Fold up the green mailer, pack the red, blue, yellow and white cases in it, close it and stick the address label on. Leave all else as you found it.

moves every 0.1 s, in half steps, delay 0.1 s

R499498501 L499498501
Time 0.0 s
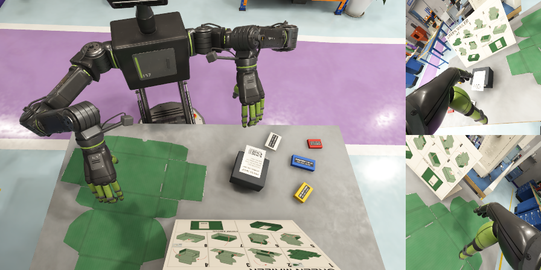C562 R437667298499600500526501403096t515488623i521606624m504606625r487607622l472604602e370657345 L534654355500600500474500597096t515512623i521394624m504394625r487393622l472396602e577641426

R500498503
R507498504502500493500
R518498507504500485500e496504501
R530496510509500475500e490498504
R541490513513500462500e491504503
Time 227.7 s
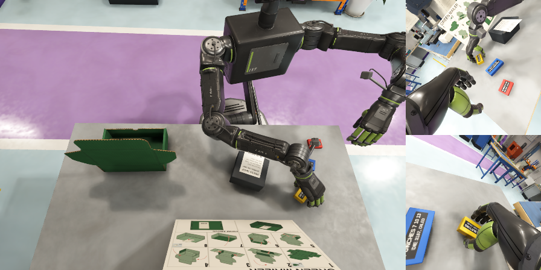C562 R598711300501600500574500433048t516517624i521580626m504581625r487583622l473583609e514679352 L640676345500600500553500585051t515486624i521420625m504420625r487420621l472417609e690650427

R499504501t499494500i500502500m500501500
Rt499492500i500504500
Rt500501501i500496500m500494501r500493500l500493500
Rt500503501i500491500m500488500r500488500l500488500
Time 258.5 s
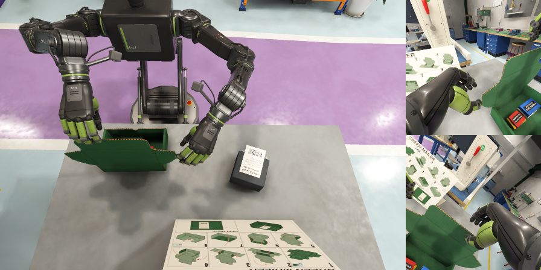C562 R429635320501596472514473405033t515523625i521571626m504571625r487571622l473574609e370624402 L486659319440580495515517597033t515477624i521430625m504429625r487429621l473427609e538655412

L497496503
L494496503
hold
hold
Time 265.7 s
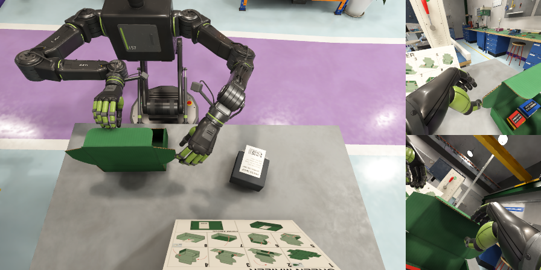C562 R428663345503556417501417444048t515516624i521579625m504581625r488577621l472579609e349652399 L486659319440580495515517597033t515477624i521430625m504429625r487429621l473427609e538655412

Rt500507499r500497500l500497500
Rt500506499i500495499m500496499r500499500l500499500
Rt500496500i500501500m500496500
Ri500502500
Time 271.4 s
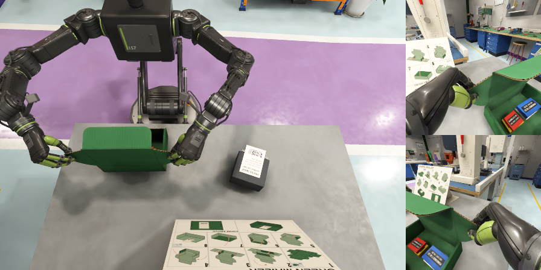C562 R395672318563578496512485402000t515538623i519551625m504549624r488547622l472549610e327659411 L477671320438578493507515599000t515460623i520447626m504449624r487453622l472451609e541659415

R505496526509532486500 L493498527510468516500
R511500526509532486500 L490500527511468514500
R517496526509532486500e487484513 L486498525508468514500
R519498526510532487500e493480510 L478500524507468513500
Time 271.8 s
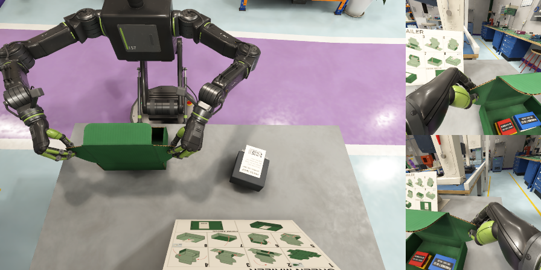C562 R395672322567572485488491401000t513538623i519550625m504550625r487547622l472549610e322658415 L477670324434573483484509598000t515460623i521448626m504448624r487452622l472451609e545658419

R525498526507532487500t505523490m500491495r501496498 L474500522507468513500
R529500524506532489500 L470500524508468511500r501505498
R534498520506530492500 L469500519506468509500
R534500517503532494500t504524490i500482491m502494497r500501500 L469500517501468504500e480488480
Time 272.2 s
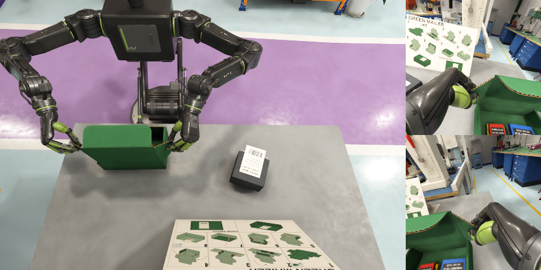C562 R397672327567568469460499409000t514537623i519551625m503548624r488544620l472549610e321655417 L474670329435568467455501590000t516460624i520447626m504450624r487454621l472451609e546656420

R534500517501532499500m502496498r500499500 L469502517500468503500t502475489i499519491m500505498r501501500e478488477
R532500516501532499500i500483492r500500501 L467502515501468501500e466486468
R534498515501532499500 L464502512500468500500r500499500
R537500512500532500500t499524489i498482492r500499500 L465502509500468500500
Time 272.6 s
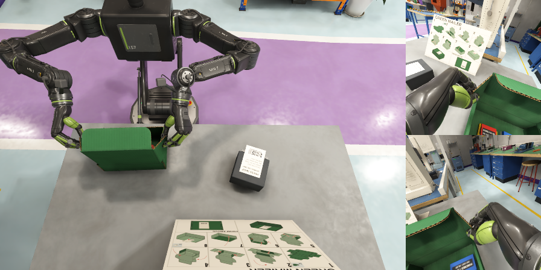C562 R401672329559567455439500420000t518537624i521552626m504547624r488544620l472549610e325653413 L471670331443567452436500577000t517461624i521446626m504450624r488456621l472451609e543654417

R537500509500532500500t499524490i500480491 L463502508501470501500t500476489i499519492m500504498r500501499
R537502506501530499500i500481492 L462502504503470500500
R538502505501526499500 L463504502501472499500t499476489i500521491
R537502503501516499500t497523490i498481492 L466504500500484500500i502523490m501506498
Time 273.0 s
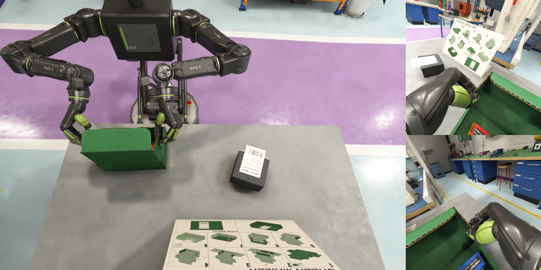C562 R406672330543567439419499442000t519537624i520554626m504549624r488543620l472549610e339650404 L465670332460567438416501555000t517460624i516444626m503448624r488456620l472451609e529651407

R535504505499502499500 L467508501499496501500t499477490i502522491
R529516519490494498500t495523490 L473516518490504501500t496477490i499522491m501506497
R522524540479492498500t498525489m500494497e490518501 L475526541480508500500t499475488i499522491m501507496e514518506
R516530548476492498500e483522505 L484534546476510501500e517522509
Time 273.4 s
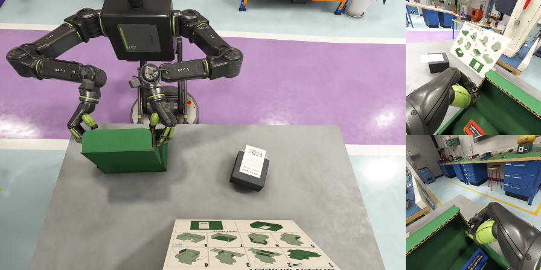C562 R408673331538565434414497449000t521537624i524556627m504549624r488543620l472549610e341651402 L463671332466565432412503547001t519460624i519442627m504448625r488457620l472451609e527652405

R514534543477490500500 L490538541477510503500
R507540535479488501500e480548508 L497542537480512503500
R502540531479486501500e473556512 L501544533484512501500t500477489m501511495
R504528521e481538510 L498530521490510501500e518534510
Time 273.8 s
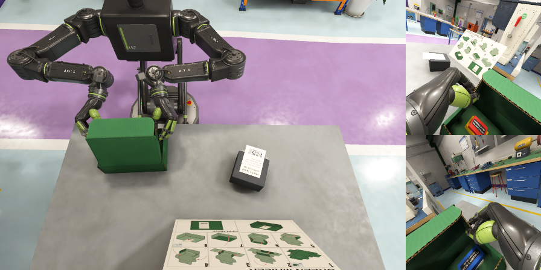C562 R407679339539551423415488449000t521538624i525555627m503548624r488543620l472549610e337657404 L463677341465551421413514548000t519458623i516442627m504445626r488457620l472451609e531657407

L496514507t500479490i504523491m501512494e507524504
hold
hold
hold
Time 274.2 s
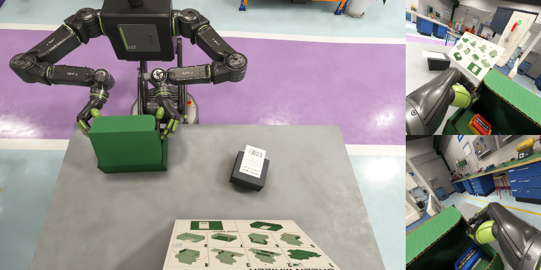C562 R407682342541546421416485448000t520538624i526555627m503548624r488543620l472549610e335662405 L464680343463546419414517549000t520458623i518442627m505445626r488457620l472451609e533661409

Rt499519492i494483493m501496498
Rt499507498i498495498m500499499
Rt500499500i501501500m500501500r500501500l500501500
Rt500496500i502503500m500503500r500504500l500504500
R504504501501496501500t499495500i501503500m500505500r500506500l500505500 Lt497479491m500512494
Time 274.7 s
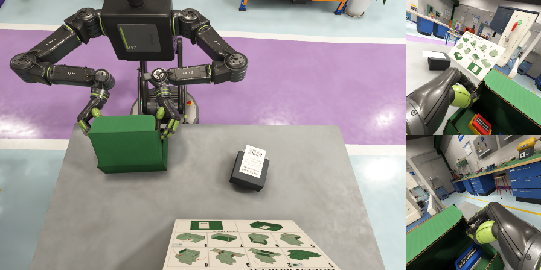C562 R407682342542546422417485447001t521537624i525558627m503548624r488543620l472549610e335662405 L464680343463546419414516549000t520458623i518442627m505445626r488457620l472451609e533661409

Rt496491500i500509498m500513501r499514501l500514500
Rt494491500i497508498r500511501
Rt496497500i495504497r500509501l500507500
R496498507t498503500i495499497r500507501l500504500
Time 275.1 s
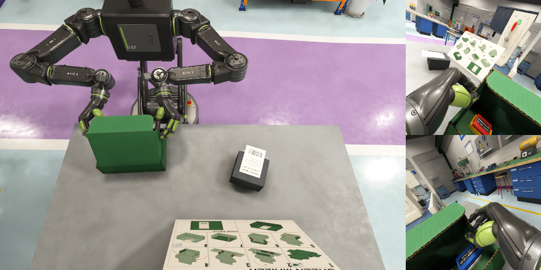C562 R408683342543547423418485446021t518528624i525567626m503560625r488556621l472561610e335662405 L464680343462546420415516549000t520458623i518443627m505446626r488457620l472451609e533661409

R477490539i496496498e476522518
R457478570t499495500i496504498m500509500r500510500l500509500e450518535
R440456561500498503500t499481500i497519499m501520500r500522500l499518500e437486547
R436438534504494507500t499481500i499520500m501517500l500516500e436466557 Le501506499
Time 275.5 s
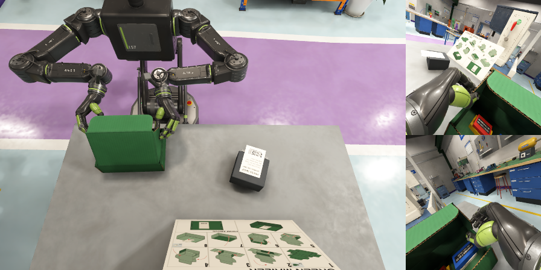C562 R402680352543548423418485445027t515526624i519570623m503567625r488567622l472570610e326663412 L464680343462546420415516550000t520458623i519443627m505446626r488457620l472451609e533662409

R460438511511488511500t500487500i502511502m500513500l501510499e453458546
R492450497518480519500i501502502r500505499l501506499
R511460492521476521500i502498501m500503500l500505500
R516464490520476520500r500501500
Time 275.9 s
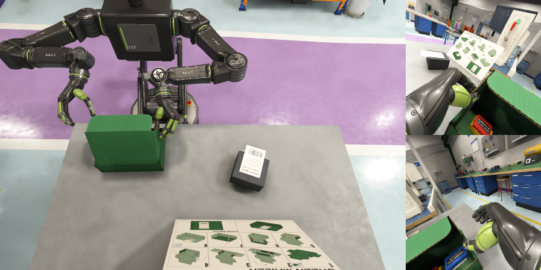C562 R395669354545557431425483436060t515510624i519586625m504584625r488584622l473584609e319656418 L463680343462546420415516550000t520458623i519443627m505447626r488457620l472451609e533662409

R520466489518478521500
R520468489519478523500
R521468490521476521500
R521468490520476520500
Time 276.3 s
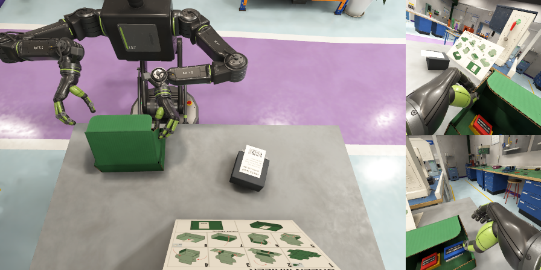C562 R399663352545574450440483422060t515509624i521584625m504585625r488585622l473588610e321649417 L463680343461546420415516550000t520458623i519443627m505447626r488457620l472451609e533662409

R521470490520476520500
R520470489519478523500
R520470489519478523500
R523472489520476520500
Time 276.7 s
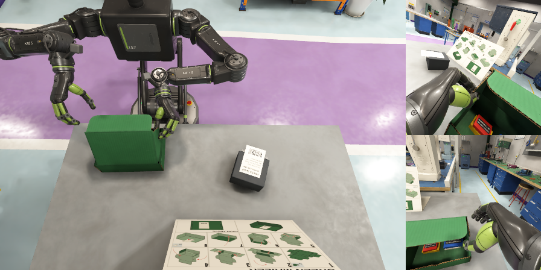C562 R403657350539587471458489410060t515509624i521584625m504585625r488585622l473587610e327642414 L463680343462546420415516550000t520458623i519443627m505447626r488457620l472451609e533662409

R526474486520476520500
R530478485521478521500
R537488481522478520500
R544498474522478520500
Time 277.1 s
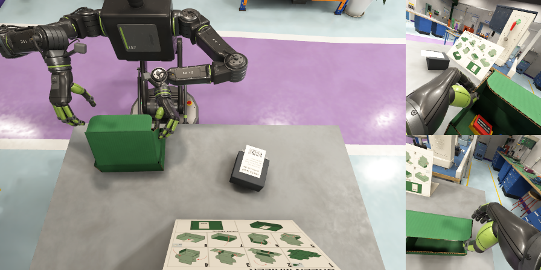C562 R410652347526596495478501403060t515509624i521584625m504585625r488585622l473587610e342634407 L463680343462546420415516550000t520458623i519443627m505447626r488457620l472451609e533662409

R551506470524478519500e588478470
R557512467522480517500e601482472
R558514465522480517500e612490475
R556518465522480517500e623496480
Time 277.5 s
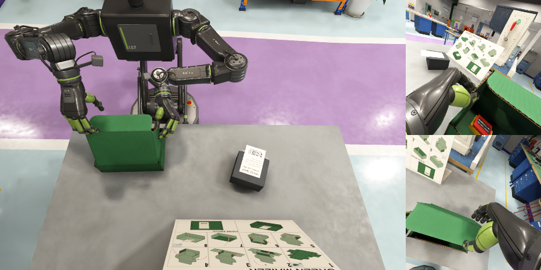C562 R421654340512598516493517402060t515509624i521584625m504585625r488585622l473587610e364631400 L463680343461546420415516550000t520458623i519444627m505447626r488457620l472451609e533662409

R551524472520482514500e620500489
R543530481518486513500
R533534488515488510500
R517546503508494506500
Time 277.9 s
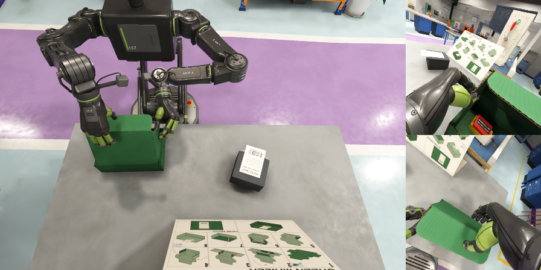C562 R431659335498594533503533406060t515509624i521584625m504585625r488585622l473587610e390632400 L463680343461546420415516550000t520458623i519444627m505447626r488457620l472451609e533662409

R501552516
R493532513
hold
R500500503
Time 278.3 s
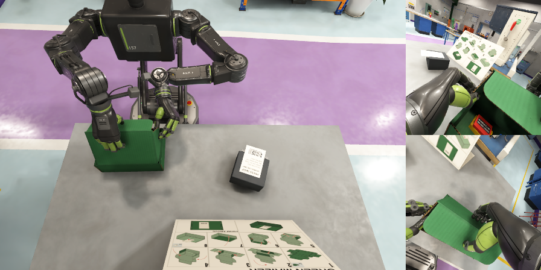C562 R432668337496594535504535406061t515509624i521584625m504585625r488585622l473587610e384636397 L463680343462546420415516550000t520458623i519444627m505447626r488457620l472451609e533662409

Li501520492m500511494
hold
R497498500500498500500 Lt497485494i500515495m500508496
Lt498495498i499505498m501501499
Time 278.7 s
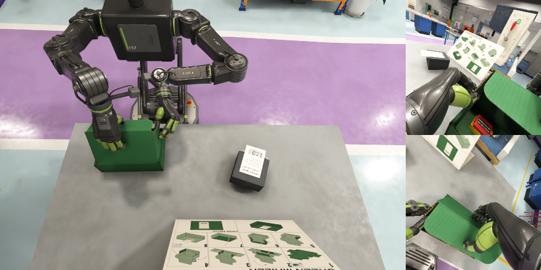C562 R433668337496594535504535406061t515508624i521584625m504585625r488585622l473587610e384636397 L464680343461546420415516550000t521459623i522444627m503448625r488457620l472451609e533662409

Rt500502500 Lt499501500i498499500m501497501r500499500l500499500
Lt499503500i499497500m501495501r500496500l500496500
Lt498505500i499495499m500492500r500493500l500494500
R497500503 Lt496510500i499491498m500491500r499482502l499487501
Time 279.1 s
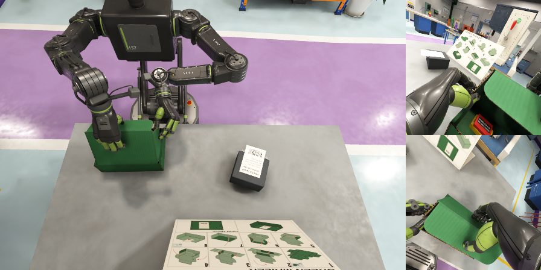C562 R433668337495593535504535407061t515508624i521584625m504585625r488585622l473587610e384636397 L463681343461547421415515551002t521461624i520441627m504446625r488455620l473450609e533662409

Lt496506501i500493498r499486502l499490500
Li501498499m500497500r500490501l500494499
L503496511t498501501i501503500r500496500l501495499
L516490543e525514517
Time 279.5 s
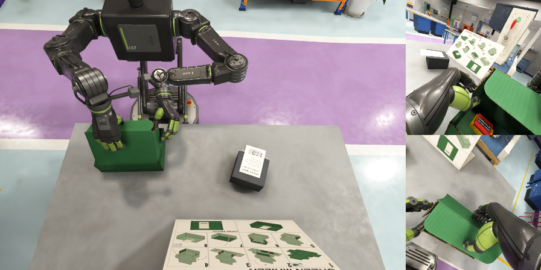C562 R433668337496593535504535407061t515509624i521584625m504585625r488585622l473587610e384636397 L463681343461547421415515551018t516468624i520434625m504437625r488438621l472438609e534662409

Rt500502500 L533480568i501502500e542514532
L551462562e555490545
R499498504497502500500 L562450540503502497500
R497504517490504498500i500500501 L556454526509510489500
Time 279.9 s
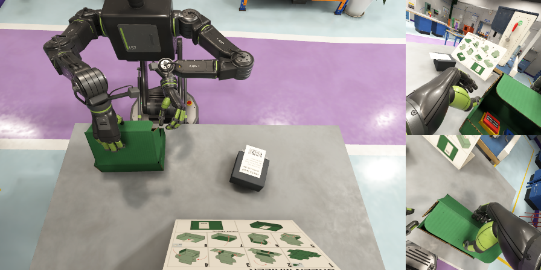C562 R433668337496593535504535407060t515509624i521585625m504585625r488585622l473587610e384636397 L471677354461547421415515551017t515469625i521437625m504437625r487437621l473434609e541662415

R498510530483504497500t500501501 L544462522516518482500
R495516532477504497500 L529474519517520480500
R495524530473502498500i501498500m500498500 L522482514516520479500
R497532525472502497500t501506500i500498500m500499500r500496500l500496500e441508505 L520488512517520478500
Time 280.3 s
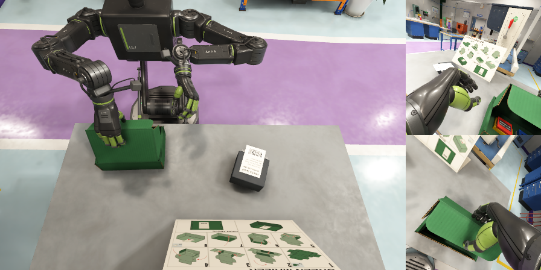C562 R433669341498597523502523403062t515509625i521586626m504586625r488585622l473587610e372636397 L481669359458559431423518562017t515469625i521437625m504437625r487437621l473434609e553657429

R498536524470500495500t501508499i500497500m500498500r500499500 L518490513519520479500
R498536521472500497500 L517490514517520480500
R498538518473500498500i500496500m500497500r500498500 L517490512517520480500
R498540516475500497500t500502500m500498500r500499500 L517490512517520478500
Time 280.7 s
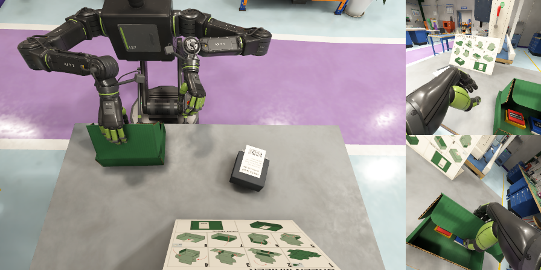C562 R432676344500600497502497400057t515514624i521587625m504587625r488585622l473583610e359639398 L486668363460576448439520577017t515469625i521437625m504437625r487437621l473434609e558653438

R497540514477500497500 L517490512517520478500
R497536511480500497500t499503500m500497500 L515490513519520479500
R498534510480500497500 L513490513516518482500
R498538513480500497500t500501500i500498500m500498500r500499500 L508492509509512489500
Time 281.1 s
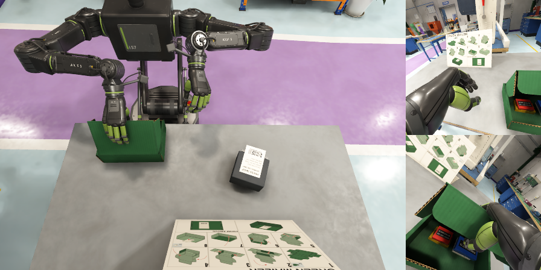C562 R432681346502598479502479402057t515514624i521586625m504586625r488586622l473583610e356642398 L489667366465586464453517586017t515469625i521437625m504437625r487437621l473434609e559652440

R498544513483500497500t501500500i500499500l500502500
R497546511483500497500t501501500i500497500m500497500e494522497
R498544507t500502500i500497500m500497500l500501500e497518497
R501534507513500502500t500501500i500499500m500499500r500499500l500499500e506506497 L497502494
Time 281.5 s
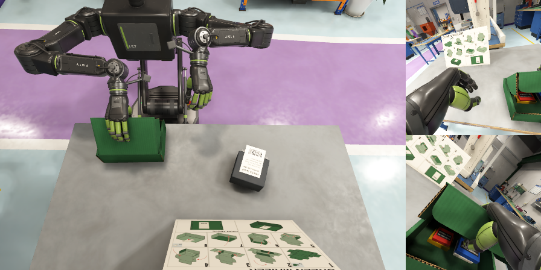C562 R432685348503593463502463407059t515513624i521587625m504587625r487586621l472585610e354644398 L491666368467589469458516589017t515469625i521437625m504437625r487437621l473434609e559651441

R506520511530502505500t499500500i500501500m500501500r500501500l500501500
R507514516535500502500t500498500i500502500m500502500r500503500l500502500
R503516517534498500500t500499500i500499500m500499500r500501500l501501500
R503524517534498500500t501498500i500499501m500499501r501500501l500503500
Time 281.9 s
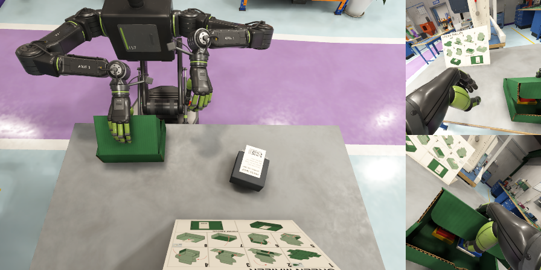C562 R433688350500597474501474403070t514508624i521593625m504593624r487591621l472586610e356644398 L491666367467589469458516589017t515469625i521437625m504437625r487437621l473434609e559651441

R501528516531498500500t501492500i500502501m501503501r501504501l500508497
R500530511528500500500t501492500i501503501r501506501l500509497
R500534508525500500500t501494500i501502501m501501501r500505500l500505498
R499542504m501497502l500502499
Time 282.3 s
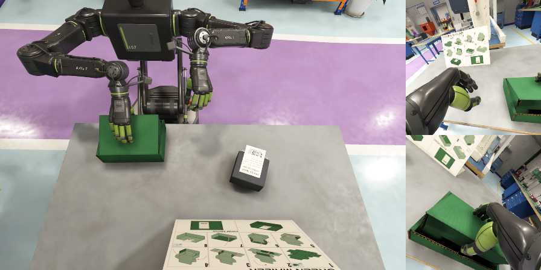C562 R433690354500600492502492400088t515496624i520599625m503601624r488597622l472594607e357644397 L491666367467589469458516589017t515469625i521437625m504437625r487437621l473434609e559651441

R499546499t500508501i501495501r500495500l500499501
R499536496t500521502i500490501m501492502
R497514497511498500500t501530501i500487501m501490501
R490474504511496500500t503525500i500489501m501491501r500498500e493478507
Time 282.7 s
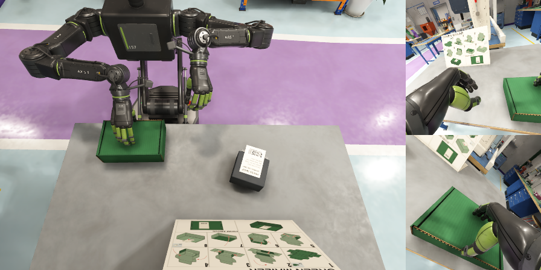C562 R433694354500600495502495400085t513498624i521595626m504600624r488594622l472595607e357647397 L491666367467589469458516589017t515469625i521437625m504437625r487437621l473434609e559651441

R474436508507492499500t502525500i500489501l500499500
R443428516503482497500t501520497i500486499m500487500r500490500l500491502
R412448527501474501500t501517495i500485497m500486499r500488500l500489502
R396462531500470500500t499488500i500500499m500495500r500492500
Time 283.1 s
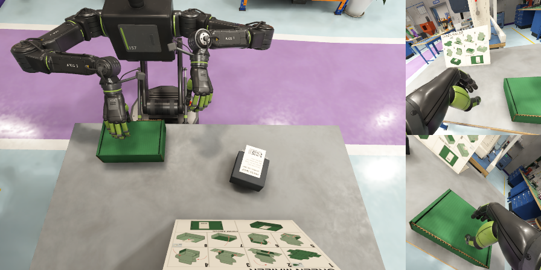C562 R425683357500600500512500401038t516529623i521578626m504586625r488587622l472588609e344642403 L491667366467589469458516589017t515469625i521437625m504437625r487437621l473434609e559651441

R405470528500472500500t499483502i500504500r500496500
R446484516500482500500t499482503i500506501m500499501
R486494505
hold
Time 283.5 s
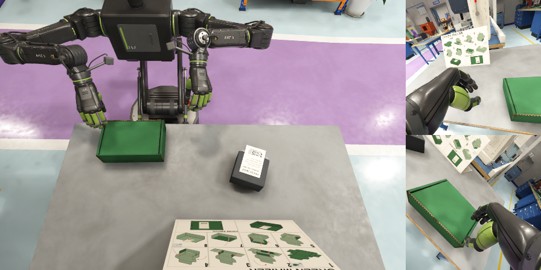C562 R409678361501600499528499404051t515515624i521580626m504582625r488581622l472583609e331644411 L490666367468589469458516589017t515469625i521437625m504437625r487437621l473434609e559651441

hold
hold
R497498503
R496500501
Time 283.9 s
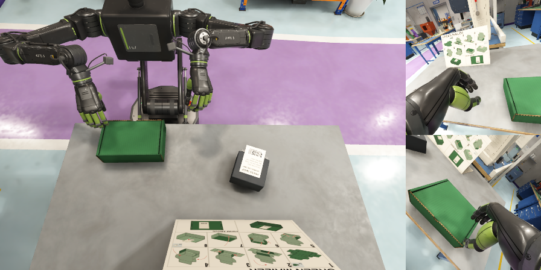C562 R409678361500600500528500404052t515513625i521580626m504580626r488581622l472583609e331644411 L491666367467589469458516589017t515469625i521437625m504437625r487437621l473434609e559651441

hold
hold
hold
Lt500501500i500498501m500501500
Lt499510502i499488503m500507496r500505498l500502500
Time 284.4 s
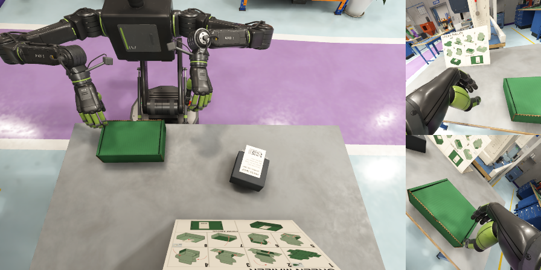C562 R409679361500600500528500404052t515513625i521580626m504580626r488581622l472583609e330644411 L491666367467589469458516589017t515469625i521437625m504437625r487437621l473434609e559651441

Lt499525502i497473502m501518477r501518485l503513494
Lt500536499i496465498m502517461r502524465l506525479
Lt500532496i495471495m502510462r503517456l506524460
Lm501501475r501503466l502511461
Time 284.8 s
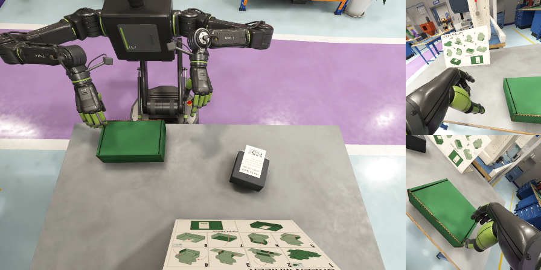C562 R409679361500600500528500404052t515513625i521580626m504580626r488581622l472583609e330644411 L491666367467589469458516589061t515504625i517400626m506457586r490462585l479461585e559651441

Lt500508498r500497482l500500477
Lm500500495l500498491
Lm500500498r500500498
Lr500501498
Ll500500499
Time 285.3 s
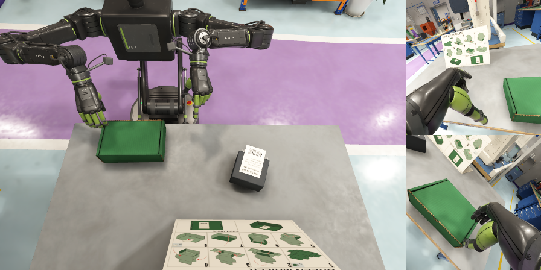C562 R409679361500600500528500404052t515513625i521580626m504580626r488581622l472583609e330644411 L491666367467589469458516589072t515512623i515394623m506456574r490460566l479461560e559651441

Lr500500499
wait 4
L507498502499502499500t500499500i500502501
L544506496493510493500t500489501i500519502
L582516490487520484500t500487501i500518502
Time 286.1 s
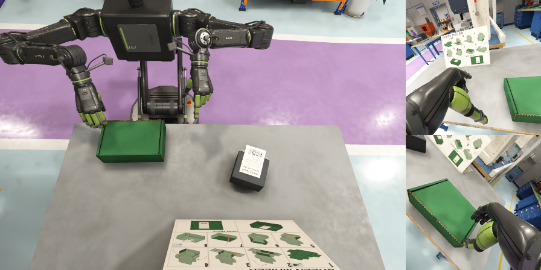C562 R409679361500600500528500404052t515513625i521580626m504580626r488581622l472583609e330644411 L495667366469590468462519590065t515508624i515400625m506456574r490460566l478461560e561653445

L602522487485526481500t500486501i500512500
L606522486485526481500t500487500i500510499
L605520487485526481500t500487500i500511500
L602520487483526480500t500488500i500512500
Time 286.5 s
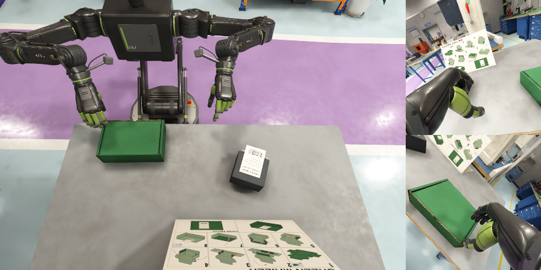C562 R409679361500600500528500404052t515513625i521580626m504580626r488581622l472583609e330644411 L515672363474590465481531593041t515492625i515417625m506456574r490460566l478461560e566658460

L601520486483526480500t500489500i500512500
L603522486485526481500t500491500i500512500
L602522487485526481500t500491500i500505500
L601520486483524480500i500502500
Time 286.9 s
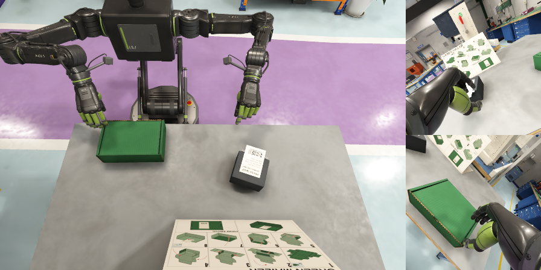C562 R409679361500600500528500404052t515513625i521580626m504580626r488581622l472583609e330644411 L538677360479589460505542591020t515479625i515432625m506456574r490460566l478461560e567661472

L598520486483524480500t501495499i501508499m500500499r500500499l500500499
L596520487486524480500t500498500i500503500m500500501r500500499
L562512492489516486500t500493499i500506499m500500499
L520504497494508494500t500499500i499498500m500500501r500500501l501500500
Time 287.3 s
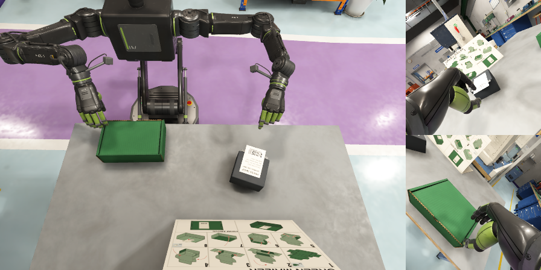C562 R409679361500600500528500404052t515513625i521580626m504580626r488581622l472583609e330644411 L560682357483587453526550583012t515474624i516437625m506457574r490460565l478461559e567661472

Lt500499500r500500501
hold
hold
hold
